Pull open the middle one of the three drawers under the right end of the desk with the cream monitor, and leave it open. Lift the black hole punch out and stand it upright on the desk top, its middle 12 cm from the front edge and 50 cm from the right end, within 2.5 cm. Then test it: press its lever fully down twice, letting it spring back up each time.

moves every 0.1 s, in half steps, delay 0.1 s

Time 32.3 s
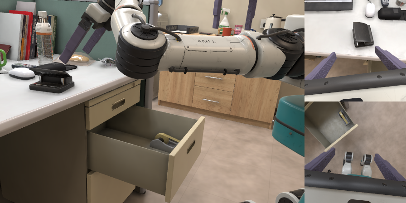C519 R570514503500600500594500534128e639474487 L441538451443580518523495597128e492520375

done
